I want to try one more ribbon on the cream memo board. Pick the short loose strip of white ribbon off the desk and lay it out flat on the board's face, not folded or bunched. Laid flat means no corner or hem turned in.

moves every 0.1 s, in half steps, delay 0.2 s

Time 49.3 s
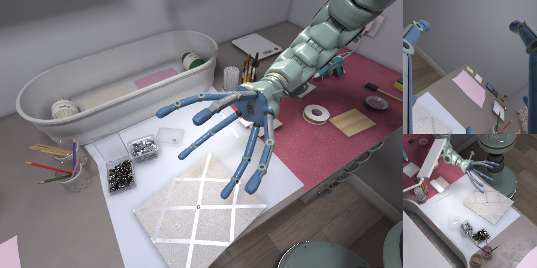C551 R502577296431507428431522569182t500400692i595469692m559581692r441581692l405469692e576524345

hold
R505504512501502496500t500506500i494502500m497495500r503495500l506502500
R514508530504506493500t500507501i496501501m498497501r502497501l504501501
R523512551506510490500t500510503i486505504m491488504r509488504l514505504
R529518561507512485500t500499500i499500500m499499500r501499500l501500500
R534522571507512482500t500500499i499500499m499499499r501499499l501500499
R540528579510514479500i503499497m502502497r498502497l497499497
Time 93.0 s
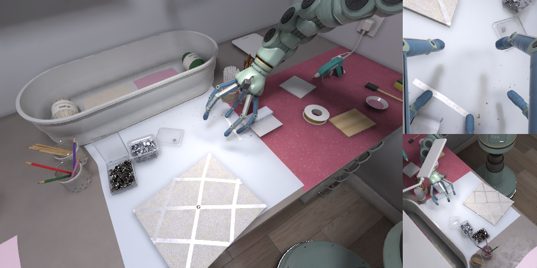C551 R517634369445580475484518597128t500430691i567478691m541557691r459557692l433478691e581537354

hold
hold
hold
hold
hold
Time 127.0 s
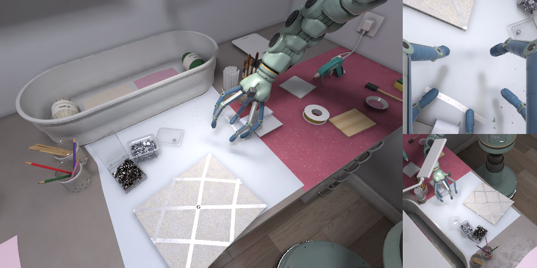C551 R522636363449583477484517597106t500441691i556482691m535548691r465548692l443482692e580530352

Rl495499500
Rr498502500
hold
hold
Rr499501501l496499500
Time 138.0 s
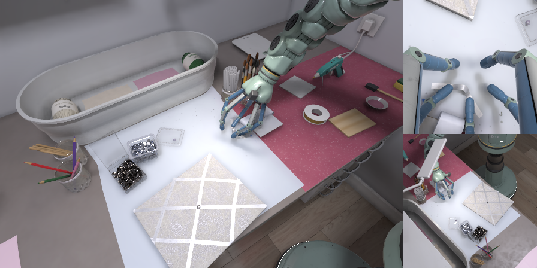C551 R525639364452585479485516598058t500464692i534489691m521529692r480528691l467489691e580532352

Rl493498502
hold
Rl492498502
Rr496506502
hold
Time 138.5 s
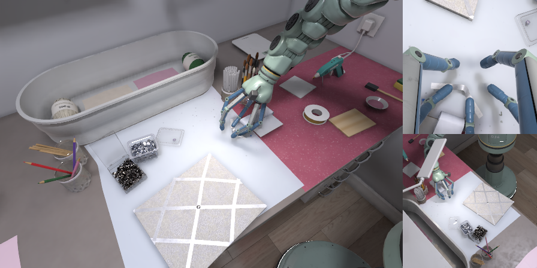C551 R525639364452585479485516598058t500464692i534489691m521529692r479528691l467489691e580531352

hold
Rr495506502l492497502
Rr495507501
hold
Rl491497501
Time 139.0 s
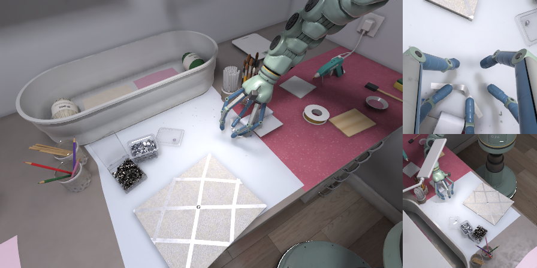C551 R525639364452585479485516598058t500464692i534489691m521529692r479529692l466489691e580531352

hold
hold
hold
hold
hold
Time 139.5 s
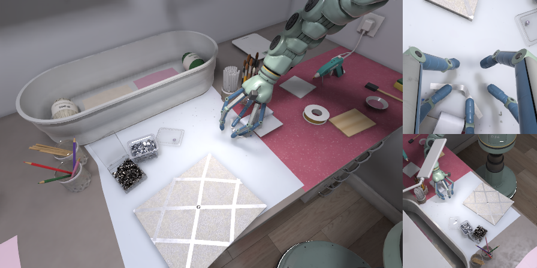C551 R525639364452585479485516598059t500464692i534489691m521529692r479529691l466489691e580531352

hold
hold
Rl491497502
hold
hold
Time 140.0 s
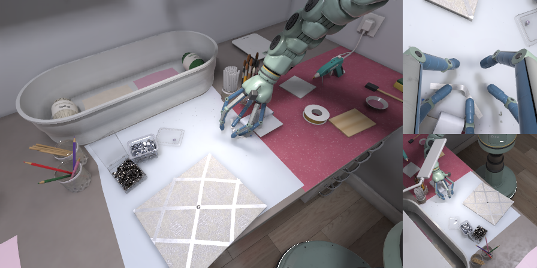C551 R525639364452585479485516598059t500464692i534489691m521529692r479529691l466489691e580531352

Rr496506502
hold
hold
hold
hold
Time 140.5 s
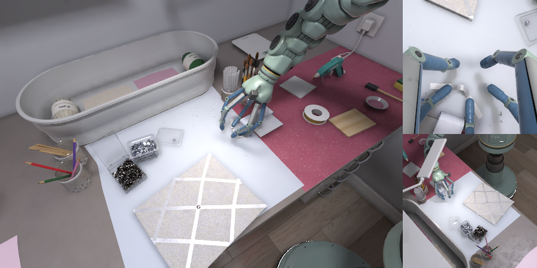C551 R525639364452585479485516598059t500464692i534489691m521529692r479529691l465489691e580531352

hold
hold
hold
Rl492497502
hold
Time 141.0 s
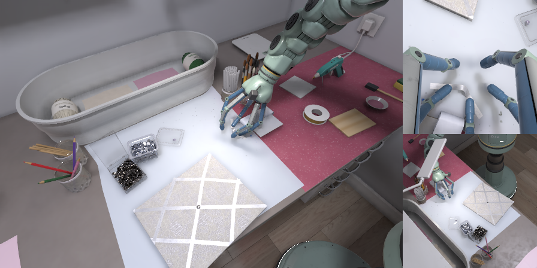C551 R525639364452585479485516598059t500464692i534489691m521529692r479529691l465489691e580531352

hold
hold
hold
hold
hold
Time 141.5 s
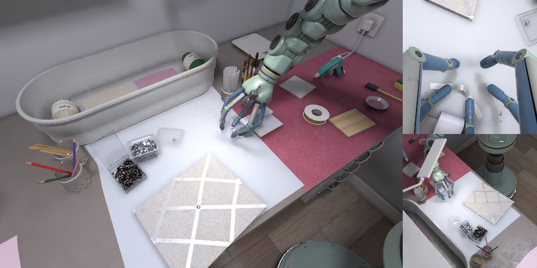C551 R525639364452585479485516598059t500464692i534489691m521529692r479529692l465489691e580531352

hold
hold
hold
hold
hold
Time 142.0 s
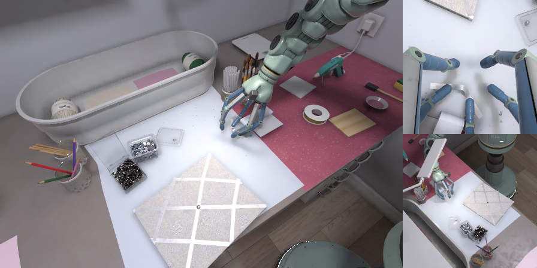C551 R525639364452585479485516598059t500464692i534489691m521529692r479529692l465489691e580531352

hold
hold
R501500498
R501492498
R502482501496500505500l493498502
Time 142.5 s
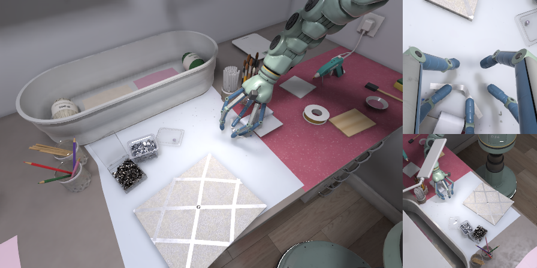C551 R525638364452585479485516598060t500464692i534489691m521529692r478530692l464488692e580531352

R503474503495498509500r500500499l497499501
R505472504497498510500r503496499l505502499
R503474503498500509500r504495499l508502498
R500484503498500506500r503496499
R499494502
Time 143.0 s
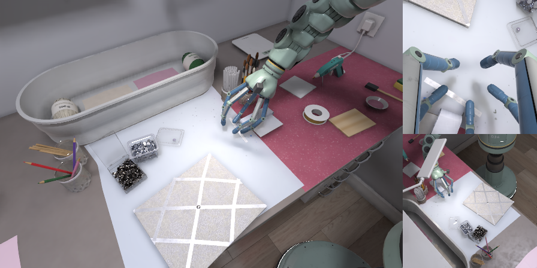C551 R525632364447582477484517597061t500464692i534489691m521529692r477531692l462488693e584527354

hold
hold
hold
hold
hold
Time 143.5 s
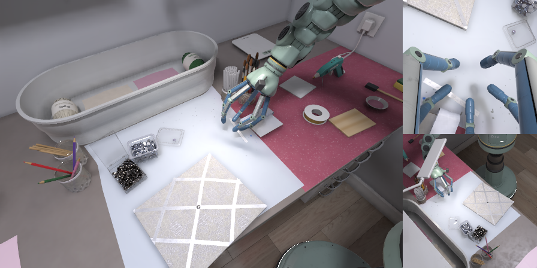C551 R525631364446581476484518597059t500464692i534489691m521529692r479529691l465489692e585527354

hold
hold
hold
hold
hold
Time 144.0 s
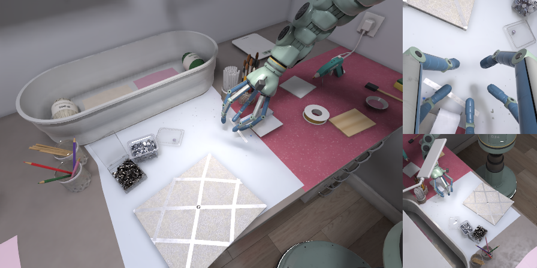C551 R525631364446581476484518597059t500464692i534489691m521529692r479529691l465489692e585527354

hold
hold
hold
hold
hold
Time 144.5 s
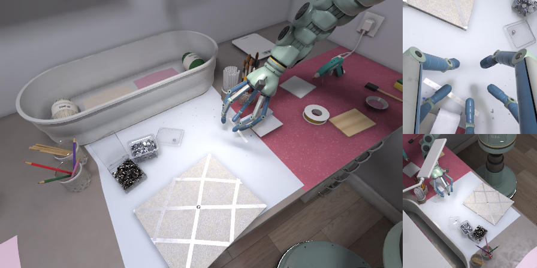C551 R525631364446581476484518597059t500464692i534489691m521529692r479529691l465489692e585527354

hold
hold
hold
hold
hold
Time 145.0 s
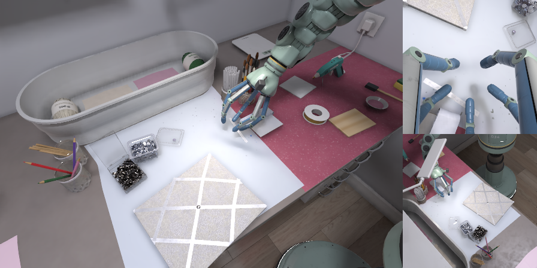C551 R525631364446581476484518597059t500464692i534489691m521529692r479529691l465489692e585527354

hold
hold
hold
hold
hold
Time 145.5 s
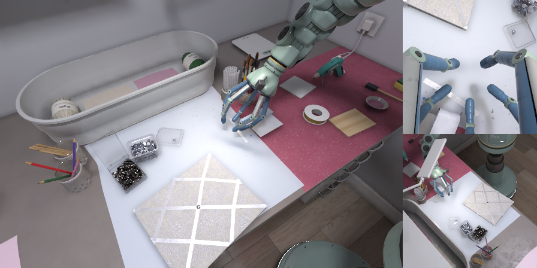C551 R525631364446581476484518597059t500464692i534489691m521529692r479529691l465489692e585527354

hold
hold
hold
hold
hold
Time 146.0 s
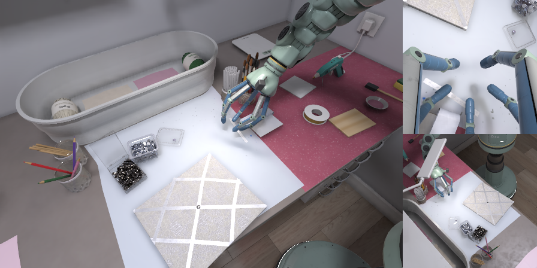C551 R525631364446581476484518597059t500464692i534489691m521529692r479529691l465489692e585527354

hold
hold
hold
hold
hold
